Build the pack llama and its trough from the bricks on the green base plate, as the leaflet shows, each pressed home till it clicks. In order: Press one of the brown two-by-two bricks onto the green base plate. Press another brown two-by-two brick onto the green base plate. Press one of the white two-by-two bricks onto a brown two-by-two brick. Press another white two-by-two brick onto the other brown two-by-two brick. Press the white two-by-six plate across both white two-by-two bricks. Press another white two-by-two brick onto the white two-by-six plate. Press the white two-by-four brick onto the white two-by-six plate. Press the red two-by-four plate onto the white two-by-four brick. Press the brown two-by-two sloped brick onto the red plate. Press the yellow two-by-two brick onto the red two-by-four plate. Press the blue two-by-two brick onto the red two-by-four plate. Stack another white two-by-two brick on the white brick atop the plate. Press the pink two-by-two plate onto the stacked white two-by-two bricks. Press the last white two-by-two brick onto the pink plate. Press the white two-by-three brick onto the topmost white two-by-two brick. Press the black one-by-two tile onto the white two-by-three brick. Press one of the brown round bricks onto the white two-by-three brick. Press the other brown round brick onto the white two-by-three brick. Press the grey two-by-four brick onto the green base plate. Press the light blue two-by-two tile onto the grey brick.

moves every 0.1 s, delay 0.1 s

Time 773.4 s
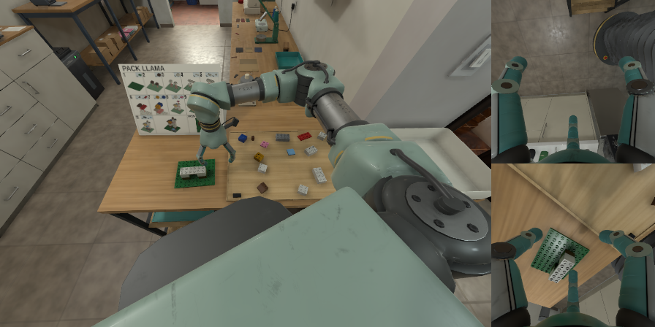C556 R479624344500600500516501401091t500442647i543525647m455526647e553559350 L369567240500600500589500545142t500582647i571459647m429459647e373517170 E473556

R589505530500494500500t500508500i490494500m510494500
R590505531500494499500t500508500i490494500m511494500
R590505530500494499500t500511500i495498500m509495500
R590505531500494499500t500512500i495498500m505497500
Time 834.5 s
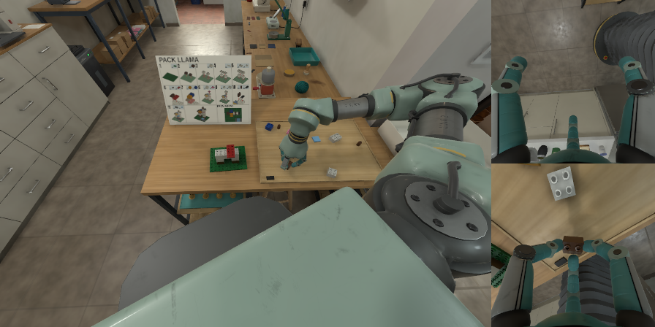C556 R539633339500600500546500411024t500475646i519513646m490506642e606555328 L369567241500600500589500545142t500582647i571459647m429459647e373517171 E473556

R473490508500456500500t500514494i489484492m503498498
R472490508500456500500i488484492m503498499
R472490509500456500500
R472491509500456500500i488483492
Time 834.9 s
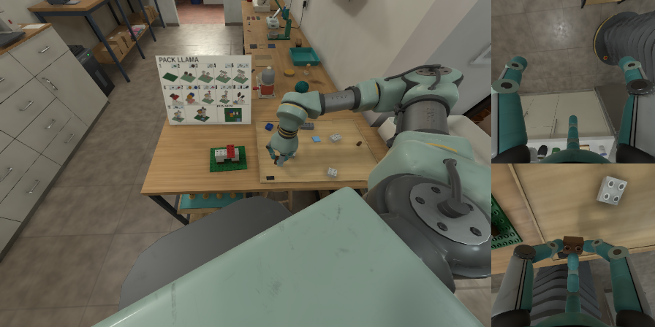C556 R531630341500600500581500441021t500476646i519513646m493504640e598553334 L369567241500600500589500545142t500582647i571459647m429459647e373517171 E473556

R472491509500455500500t500513495i489483492m501500500
R472490509500455501500m500501500
R472490508500455501500t500512495i490484493m499501500e471487516
R473490508500456501500e469485514
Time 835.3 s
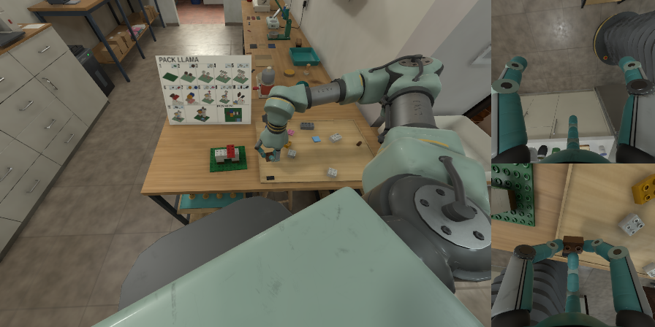C556 R521627345500600500599500489021t500476646i519513646m494504640e588550341 L369567241500600500589500545142t500582647i571459647m429459647e373517171 E473556

R473490508500456500500i491484493m498501501e470486514
R473490509500456500500i490485493m499500500e470485513
R473490509500456500500m500499500
R472490509500456500500
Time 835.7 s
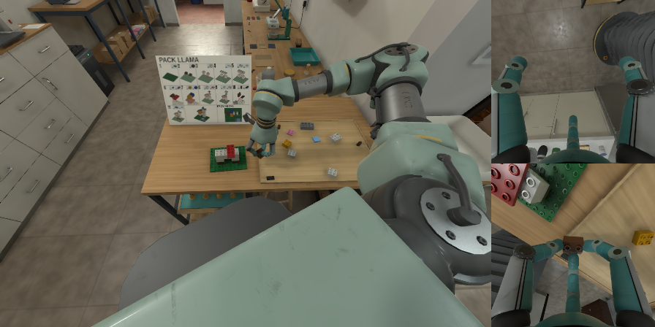C556 R514625347500600500596500529022t500476646i519513646m492505641e581547344 L369567241500600500589500545142t500582647i571459647m429459647e373517171 E473556

R472491509500455500500t500513495i489484493m501499500
R472491508500455500500
R473491508500456501500
R474493508501459501500
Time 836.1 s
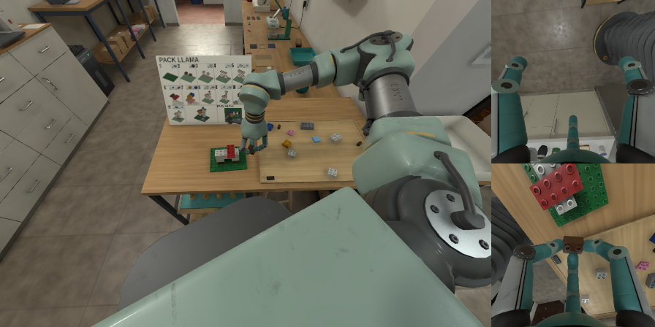C556 R505622350500600499573500569021t500476646i519513646m493504641e572543347 L369567240500600500589500545142t500582647i571459647m429459647e373517170 E473556

R474497508501470501500t500512495i490484493
R476501508
R482502506500492500500i491485493m499501500
hold
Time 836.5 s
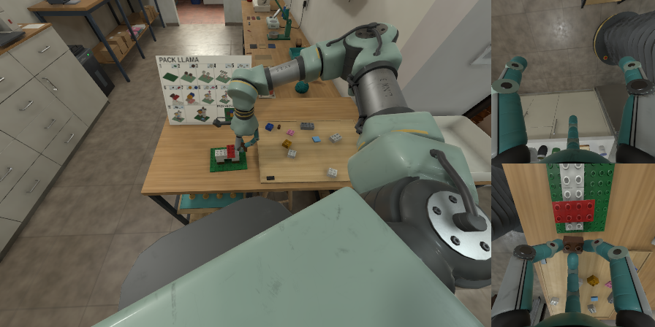C556 R496622353500600500543500590021t500476646i519513646m493504641e562541349 L369567240500600500589500545142t500582647i571459647m429459647e373517170 E473556

R496500501
hold
Ri490484493m501500500
hold
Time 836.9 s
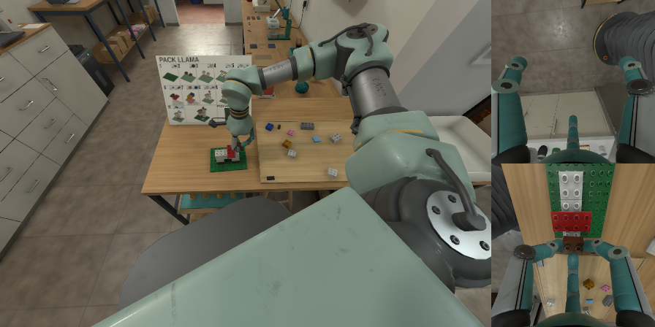C556 R494622353500600500542500591022t500476646i519513646m492505641e561541349 L369567240500600500589500545142t500582647i571459647m429459647e373517170 E473556

Rt500513494i489484492m502499499
hold
R502499500
hold
Ri489482492
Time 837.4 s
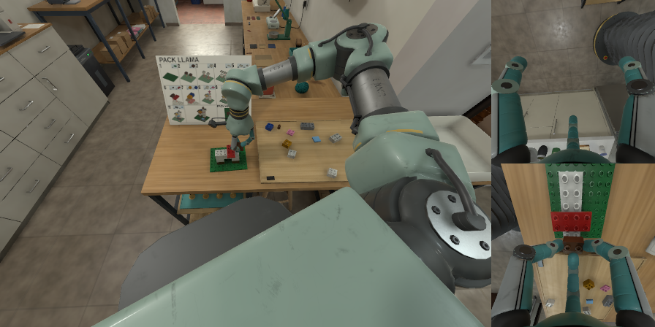C556 R494622354500600500542500591021t500476646i519513646m494504640e561541349 L369567240500600500589500545142t500582647i571459647m429459647e373517170 E473556

Rt500514495
hold
Ri488483492
hold
Rt500513494i489484492
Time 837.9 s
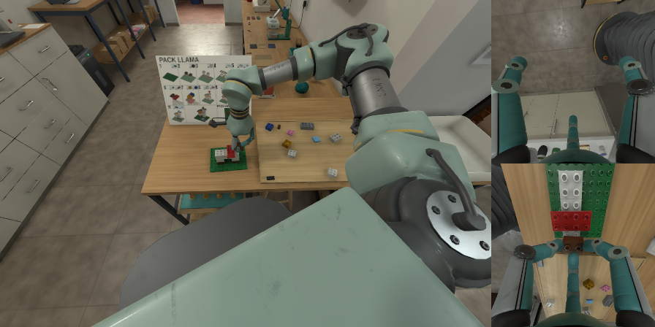C556 R494622354500600500542500591021t500476646i520513646m494504640e561541349 L369567240500600500589500545142t500582647i571459647m429459647e373517170 E473556

Rt500512495i490484493m499500501
Ri491485493
Rm498501501
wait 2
R501500498500498499500
R500501498499495498500
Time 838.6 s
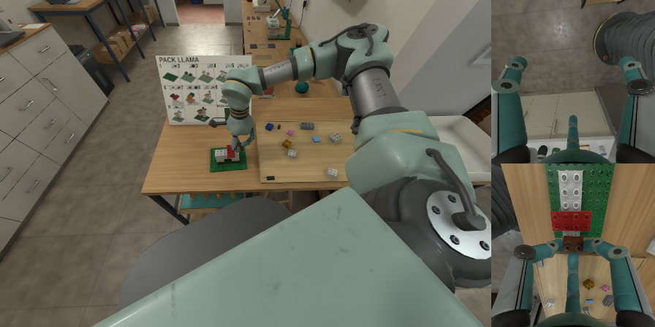C556 R494622354500600500542500591022t500476646i520513646m492505641e561541349 L369567240500600500589500545142t500582647i571459647m429459647e373517170 E473556

R499504497499495497500i490485493m501499499
R499506498499496498500
R499506498
R499505498
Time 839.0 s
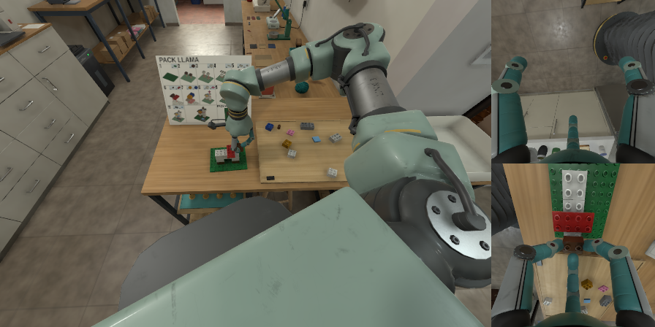C556 R494623353502600499538500593022t500476646i520513646m492504640e559541350 L369567240500600500589500545142t500582647i571459647m429459647e373517170 E473556

R499503499500499500500
R499502499
R500502499
hold
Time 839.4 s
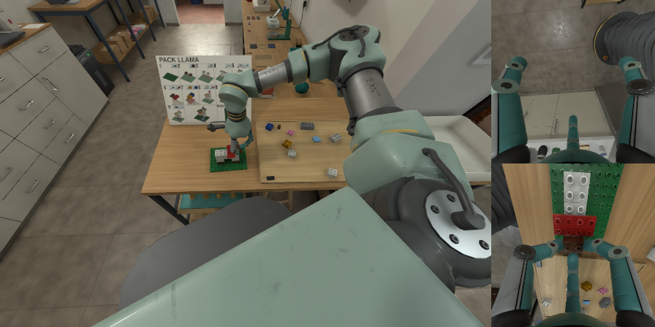C556 R493625353503600499537500593022t500476646i520513646m493504640e558542350 L369567240500600500589500545142t500582647i571459647m429459647e373517170 E473556

R501502499
hold
hold
hold
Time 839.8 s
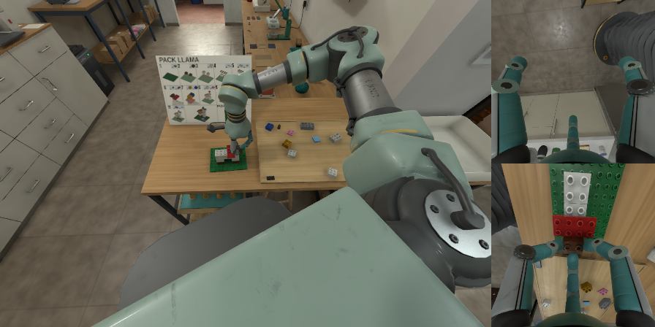C556 R493625353503600499537500593021t500476646i520513646m493504640e558542350 L369567240500600500589500545142t500582647i571459647m429459647e373517170 E473556

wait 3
R502503500
R502505500t500513495i490483493m500501501
R502507500
R501508499i490484493m501500500
Rm500501500
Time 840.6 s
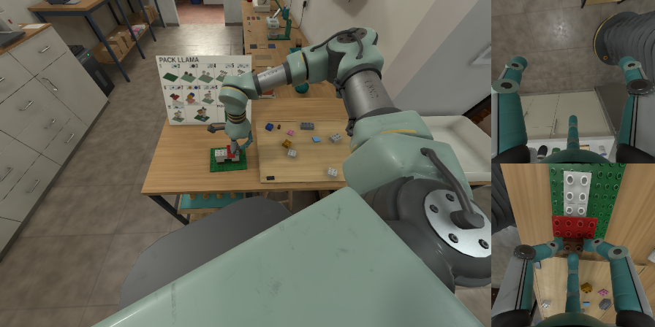C556 R493626353503600499537500593022t500476646i520513646m492505641e558543350 L369567240500600500589500545142t500582647i571459647m429459647e373517171 E473556

hold
R501503500
R501500500t500513495i489483493m501499500
Rt500514494i489482492m503499499
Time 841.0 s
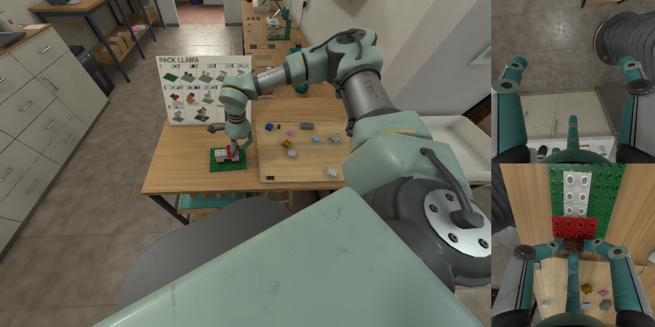C556 R493626353502600499537500593022t500476646i519513646m492505640e557543350 L369567241500600500589500545142t500582647i571459647m429459647e373517171 E473556

hold
hold
R502500499
hold
Rm501499500
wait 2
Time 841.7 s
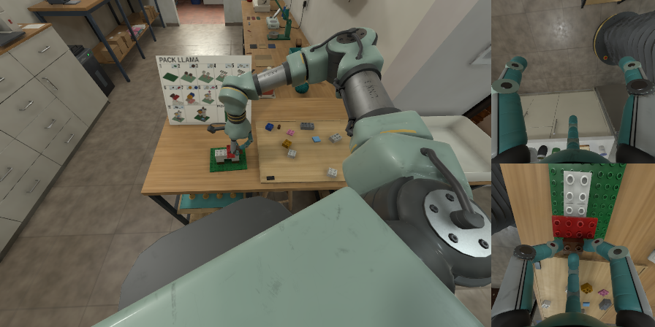C556 R493626353503600499537500593022t500475646i520514646m493505640e558543350 L369567240500600500589500545142t500582647i571459647m429459647e373517171 E473556

Rt500507498i494493497m501500500
R501499499t500501500i499500500m500500499
R501498500t500498500i501501500m499501500
R501496500t500497500i502501500m497501500
R502486500t500496500i503501500m496502501
R504476500500501500500t500492500i507502500m487507503
R517474504501506500500m485508505
R533480510501513500500t500496500m485508505
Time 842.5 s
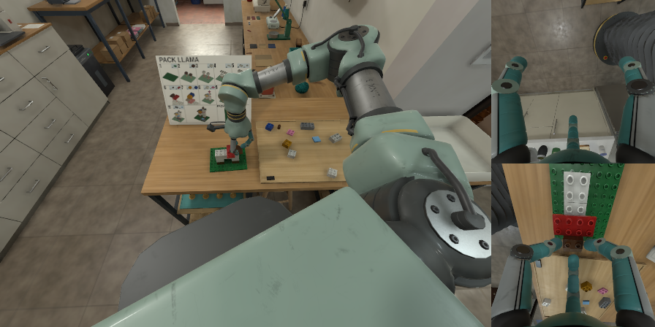C556 R493623353503600499537500593035t500469647i525516646m486509642e559540349 L369567240500600500589500545142t500582647i571459647m429459647e373517170 E473556

R553494516500522501500m490506503
R567506521500530501500i501500500m494503502
R576515524500535501500m496502501
R579519525501537501500
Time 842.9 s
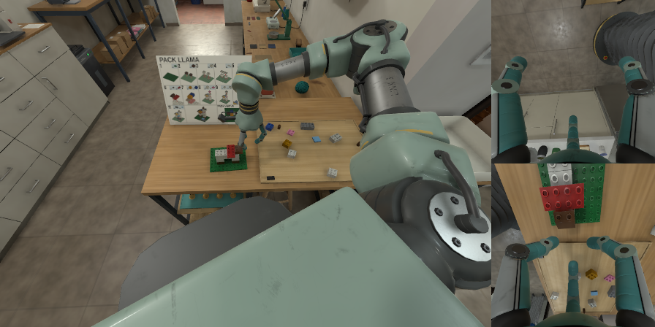C556 R508620358502600499556500583048t500467647i528517646m474515646e576541346 L369567240500600500589500545142t500582647i571459647m429459647e373517171 E473556

R580520526501537501500
R580521525501537501500
R578521524501535500500
R573522522501532500500
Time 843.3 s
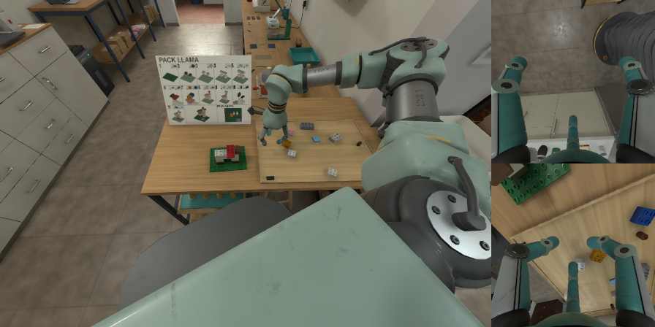C556 R528626365500600499581500559049t500467647i528517646m472516646e590545339 L369567240500600500589500545142t500582647i571459647m429459647e373517170 E473556

R558521517501523500500
R541519512
R523514506
R511507503
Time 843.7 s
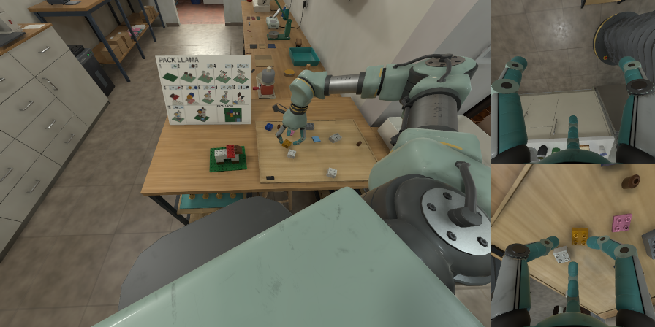C556 R548633371500600499594500534050t500467647i528517646m472516646e601549332 L369567241500600500589500545142t500582647i571459647m429459647e372517171 E473556

hold
hold
hold
hold
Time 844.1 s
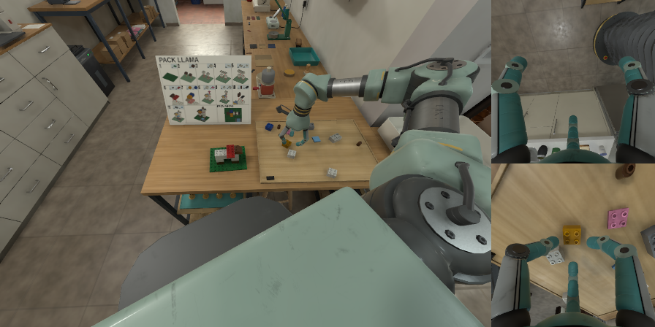C556 R550635372500600500594500533050t500467647i528517646m472516646e602550332 L369567241500600500589500545142t500582647i571459647m429459647e373517171 E473556

hold
hold
R499499499
hold
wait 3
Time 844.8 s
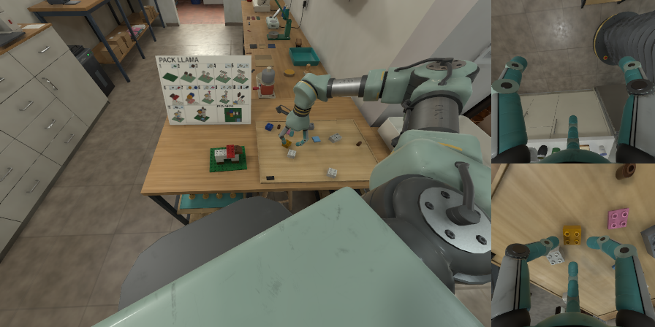C556 R549635372500600500594500533050t500467647i528517646m472516646e602550332 L369567241500600500589500545142t500582647i571459647m429459647e373517171 E473556

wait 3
R500504499
R500509499
R500514499
R500515499
R500514499
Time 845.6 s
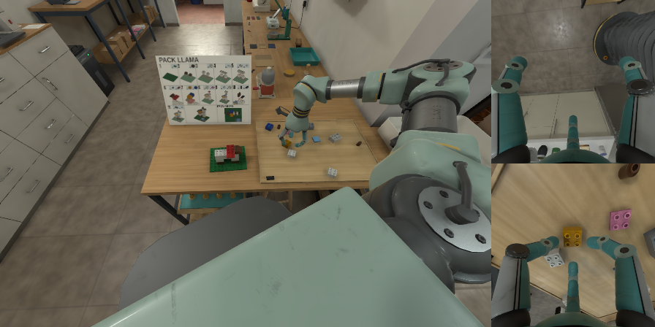C556 R549638372500600500594500533050t500467647i528517646m472516646e601551332 L369567241500600500589500545142t500582647i571459647m429459647e373517171 E473556

R500510499
R500506499
hold
hold
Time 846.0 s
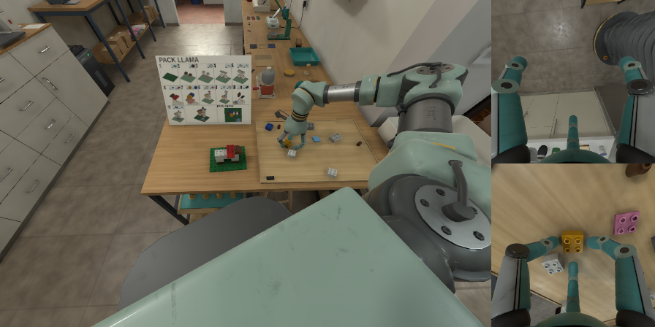C556 R549641372500600500594500533050t500467647i528517646m472516646e600552333 L369567241500600500589500545142t500582647i571459647m429459647e373517170 E473556

hold
hold
Rt500508500i493496500m507496500
Rt500502500i498498500m502499500
Rt500508498i490494497m510494497
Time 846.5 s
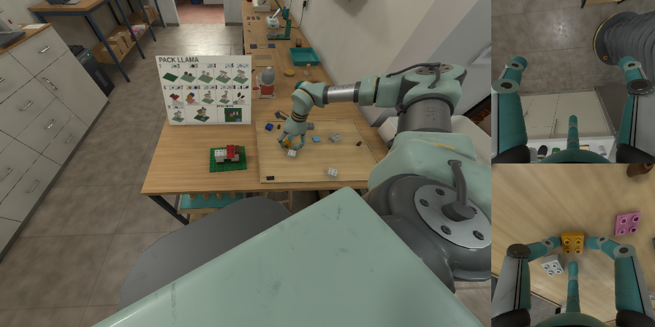C556 R549641372500600500594500533041t500471647i524515646m475514646e600553333 L369567241500600500589500545142t500582647i571459647m429459647e373517171 E473556

Rt500505500i496497500m504498500
Rt500504500
Rt500497501i503501502m501499502
Rt500504498i496497498m504498498
Rt500512495i486491493m513492493
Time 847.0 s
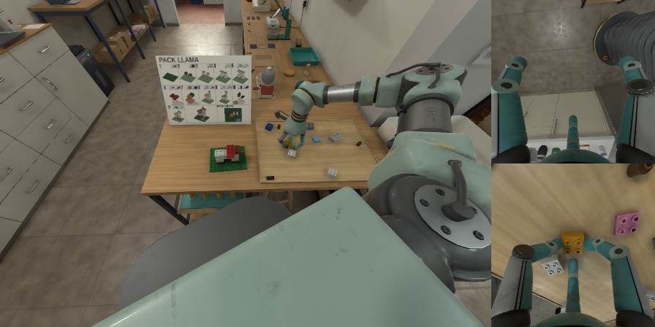C556 R549641372500600500594500533036t500472647i522513647m480512647e600553333 L369567241500600500589500545142t500582647i571459647m429459647e373517171 E473556

Rt500520492i477486487m521488487
Rt500519492i478485487m519489489
R500496499i481482488m512493493
R501490499t500515494i485483491m508496497
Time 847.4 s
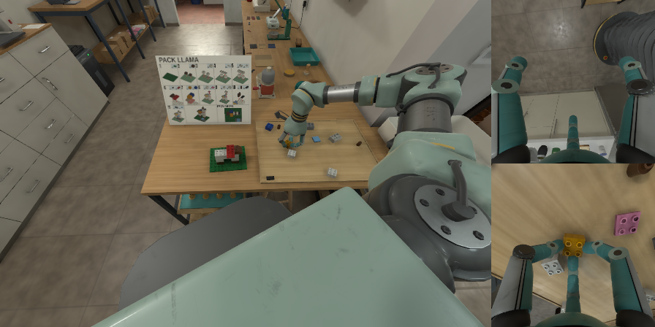C556 R549641372500600500594500533022t500476645i517515645m490506641e600552333 L369567241500600500589500545142t500582647i571459647m429459647e373517171 E473556

R497483498500502500500t500512496i489485494m504498499
R492476497500506500500i490485493e498489502
R482474495500515500500i490485493m505498498e494489506
R473476493500525500500t500512495i491485493m504499498e487490509
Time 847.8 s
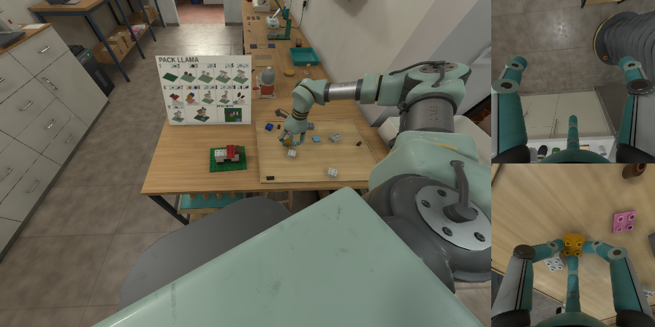C556 R548637371500600500595500530023t500476646i518514646m490506642e600550333 L369567241500600500589500545142t500582647i571459647m429459647e373517170 E473556

R466480491500533500500t500511495i492486494m503500498
R463482491500538500500m502500499
R461483490500540500500i491486494m503499499
R461483490500541500500t500513495i489484493m505498498
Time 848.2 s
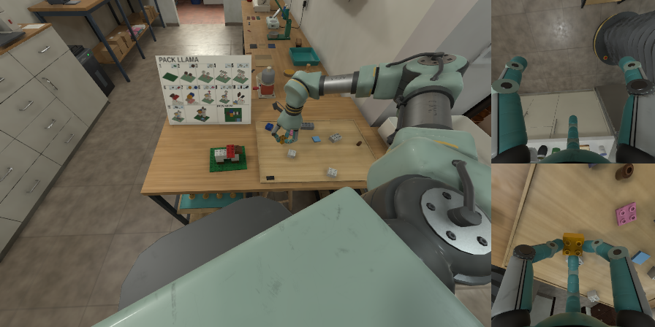C556 R540631369500600500600500504024t500476646i519513646m490506642e597548335 L369567241500600500589500545142t500582647i571459647m429459647e373517171 E473556

R461484489500541500500t500515494i487482491m507496496
R461484490500541500500
R461484490500541500500i487483491
R461484490500541500500t500514494m504498497
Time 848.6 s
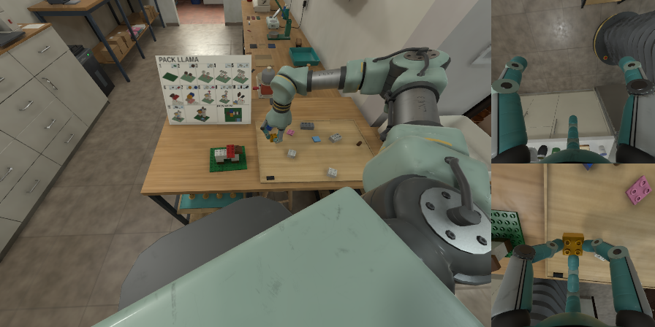C556 R526626366500600500590500457023t500475646i519512646m491506641e588548340 L369567240500600500589500545142t500582647i571459647m429459647e373517171 E473556

R461484489500541500500
R461484490500542500500i488483492m504498498
R461484490500542500500
R461484490500542500500t500515494i487482491
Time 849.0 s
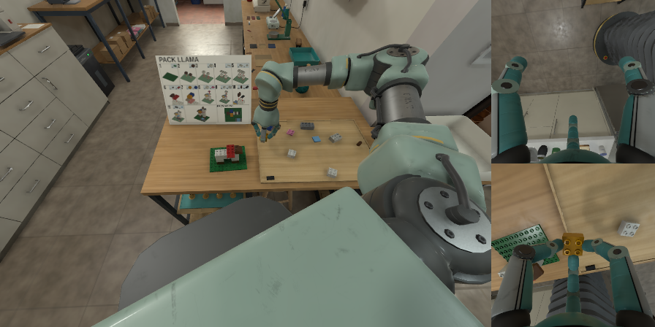C556 R515622364500600500565500424023t500475646i519512646m491506641e580548344 L369567240500600500589500545142t500582647i571459647m429459647e373517170 E473556

R461484490500541500500
R461484490500541501500
R462484490500541501500t500514494i488483491
R462485490500541500500
